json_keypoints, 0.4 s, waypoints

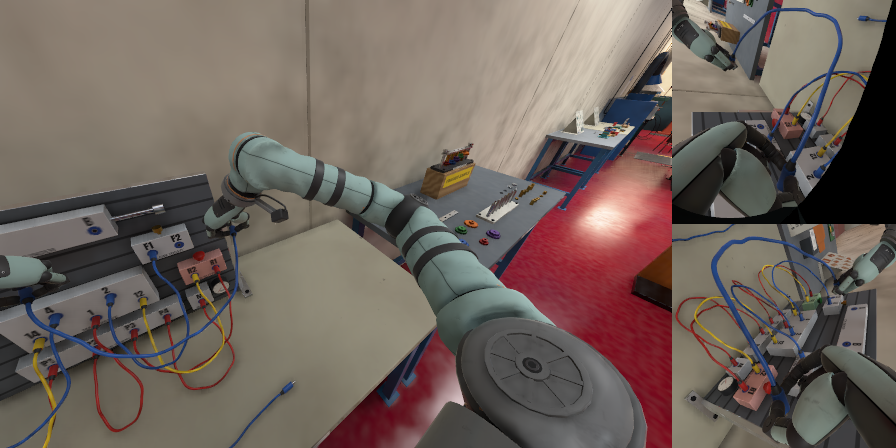R 539 -126 339, 46 -25 -85, 20 96 -17, 3, tips 15 27 90, 16 48 92, 6 38 53. L 540 163 339, 46 25 -85, -21 96 17, 3, tips 15 -27 91, 15 -48 91, 6 -38 53. Base. Head -38 31. Camera 107 -55 637, 64 -52 -57, -61 -79 5
{"right": {"points": [484.5, -95.5, 441.2, 537.1, -136.7, 340.9, 541.8, -114.6, 336.9], "thumb": [14.9, 27.1, 90.5], "index": [16.1, 47.7, 92.2], "middle": [5.7, 37.6, 53.3]}, "left": {"points": [484.8, 132.6, 441.7, 537.5, 173.8, 341.4, 542.3, 151.6, 337.4], "thumb": [15.5, -27.3, 90.5], "index": [15.3, -48.1, 91.3], "middle": [5.7, -37.8, 53.1]}, "base": [0.0, 0.0, 0.000], "head": [-0.656, 0.541]}

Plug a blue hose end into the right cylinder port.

{"right": {"points": [498.0, -57.1, 431.5, 553.2, -92.0, 330.3, 555.5, -72.5, 326.8], "thumb": [16.9, 46.1, 79.5], "index": [19.8, 28.6, 77.9], "middle": [5.7, 37.2, 53.6]}, "left": {"points": [492.5, 136.2, 440.2, 549.8, 173.0, 340.8, 552.9, 153.6, 337.4], "thumb": [16.5, -37.3, 86.5], "index": [17.5, -39.0, 86.5], "middle": [5.7, -37.8, 53.5]}}
